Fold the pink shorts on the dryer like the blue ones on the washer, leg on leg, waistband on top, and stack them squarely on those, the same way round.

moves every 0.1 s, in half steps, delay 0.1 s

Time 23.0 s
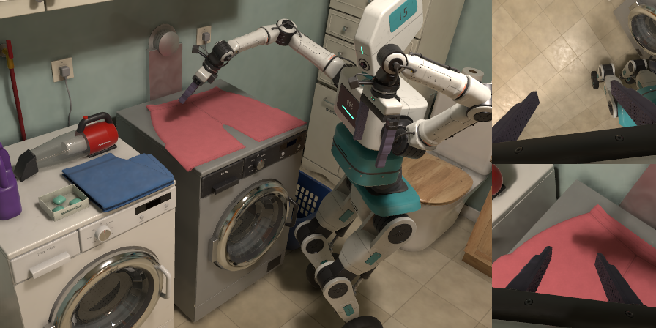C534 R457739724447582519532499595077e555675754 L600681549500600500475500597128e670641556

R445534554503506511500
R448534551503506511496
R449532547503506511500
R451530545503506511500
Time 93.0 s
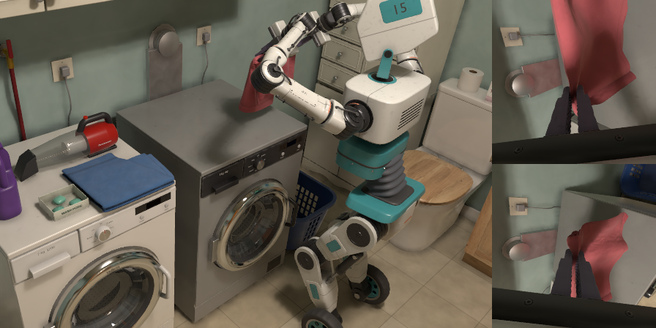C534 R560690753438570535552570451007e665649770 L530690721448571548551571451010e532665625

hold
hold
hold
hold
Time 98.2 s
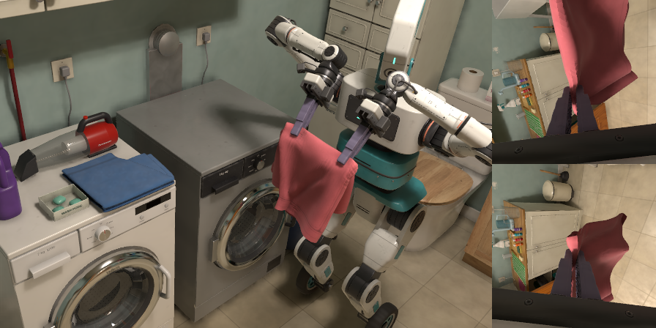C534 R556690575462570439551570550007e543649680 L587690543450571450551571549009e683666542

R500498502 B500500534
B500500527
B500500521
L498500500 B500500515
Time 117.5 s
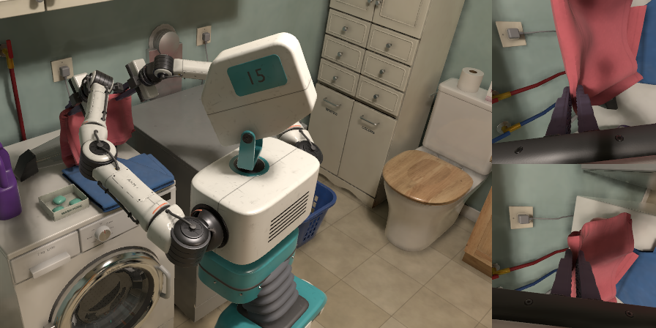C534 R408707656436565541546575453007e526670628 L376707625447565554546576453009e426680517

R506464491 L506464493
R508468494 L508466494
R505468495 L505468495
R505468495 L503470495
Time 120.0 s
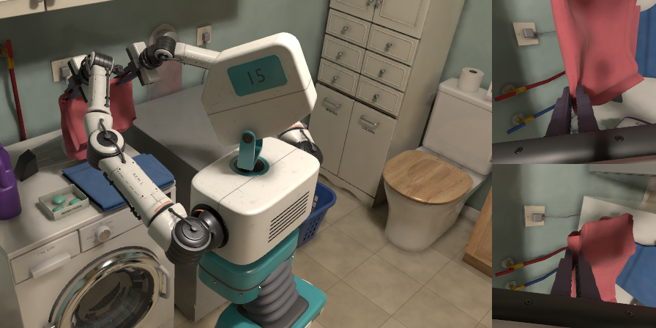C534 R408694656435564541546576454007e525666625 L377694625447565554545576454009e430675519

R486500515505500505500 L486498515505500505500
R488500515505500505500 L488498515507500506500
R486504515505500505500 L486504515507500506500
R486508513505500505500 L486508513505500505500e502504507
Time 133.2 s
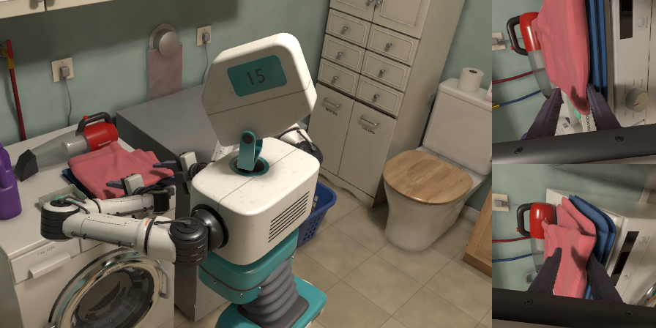C534 R448755612425542552530591470043e517670622 L417755581436542565529591471044e409705487

R520502476 L524504477
R523504475 L525504475
R525504475 L525504475
R522504479 L522504477
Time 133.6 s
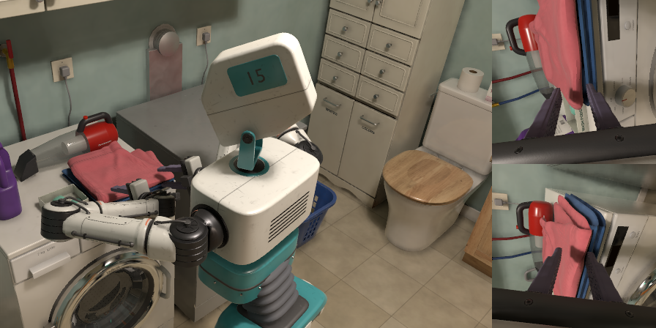C534 R453756607425542552530591470043e515671621 L421756576436542565530591470045e409705487

R519502482e486504490 L517502482
R511500488 L509500490
L503500497
hold
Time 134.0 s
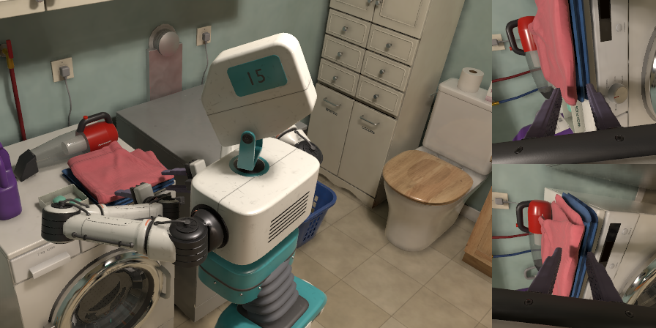C534 R456756604425541552530591470043e513673620 L424756573436542565530591470045e409707487

hold
B496500500
B485500500
B470500500
B456500500
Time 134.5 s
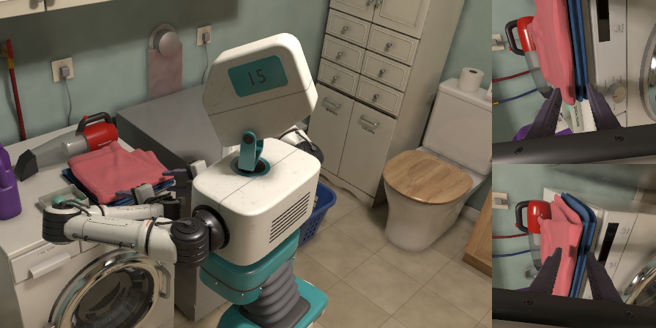C534 R459756602425542552530591470043e518673616 L427757571436543564530591470045e414707483

B448500500
B446500500
B449500500
B457500500
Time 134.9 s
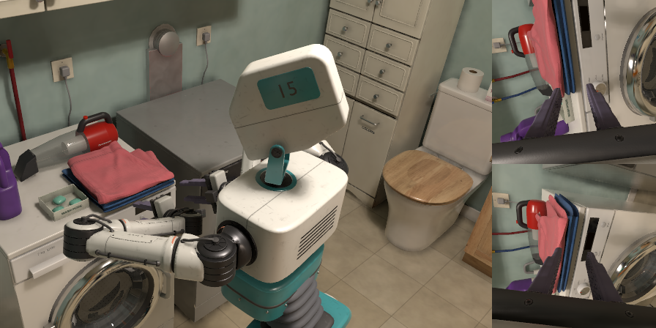C534 R477756587425541552530591470043e536673601 L445756556436542565530591470045e432707469

B470500500
B485500500
hold
hold
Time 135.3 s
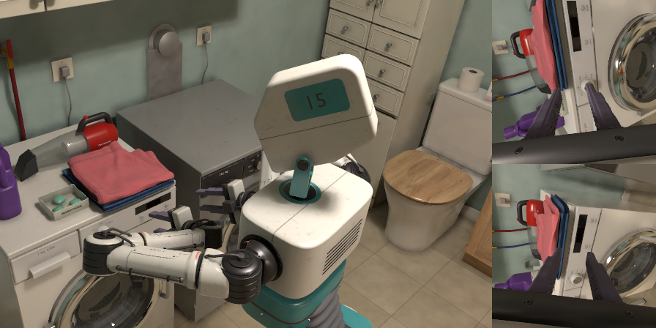C534 R486756580425541552530591470043e542673596 L454756549436542565530591470045e439707463

hold
R500500500
hold
hold
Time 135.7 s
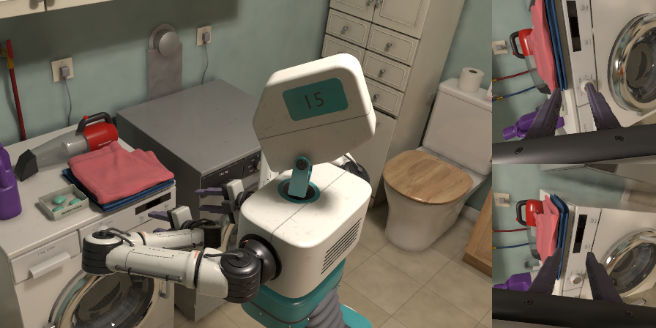C534 R485756580425541552530591470043e542673596 L454756550436542565530591470045e439707463

R498494501500500500517 L500494500500500500517
R497488503500500500540 L500488500500500500540
R497482503500500500540 L500482500500500500540
R497480503500500500540 L500480500500500500540
R495480505500500500540 L500480500500500500540
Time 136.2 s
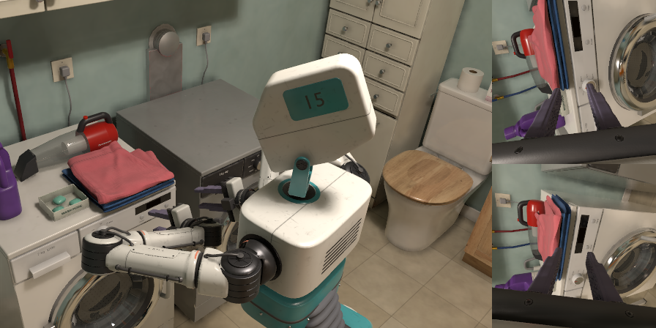C534 R485754581425542552530591470052e544671596 L454754550436542565530591470055e438706463

R495482505500500500540 L500480500500500500540
R495482505500500500540 L500482500500500500533
R497486503500500500540 L500486500
R500492502500500500539
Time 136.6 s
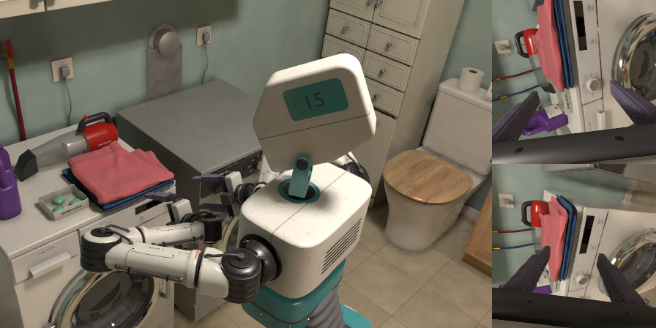C534 R484749582425542552530591470100e548666597 L454749550436542565530591470128e438703462

hold
L500500500
hold
hold
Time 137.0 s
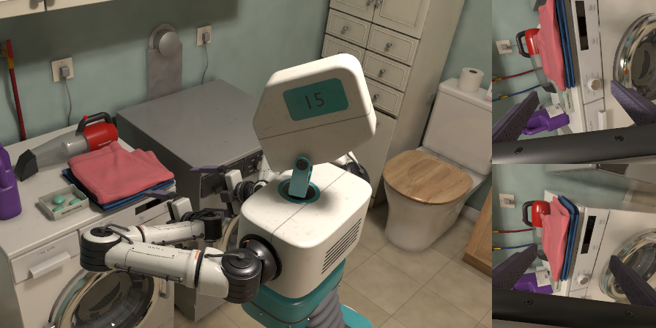C534 R484748582425542552530591470128e548666597 L454749550436542564530591470128e438703462

hold
hold
hold
hold
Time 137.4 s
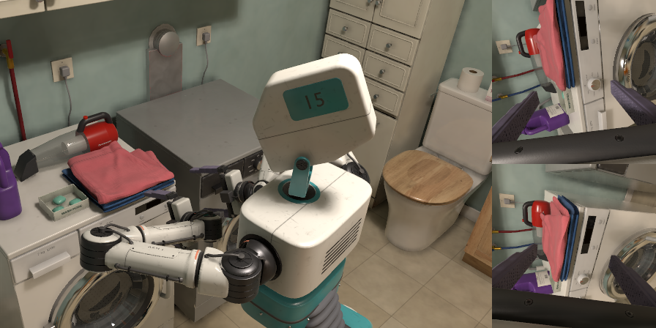C534 R484748582425542552530591470128e548666597 L454749550436542565530591470128e438703462

hold
hold
hold
hold
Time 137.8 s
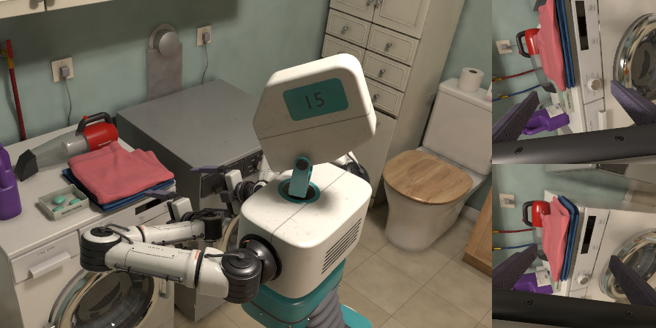C534 R484748582425542552530591470128e548666597 L454749550436542565530591470128e438703462

done
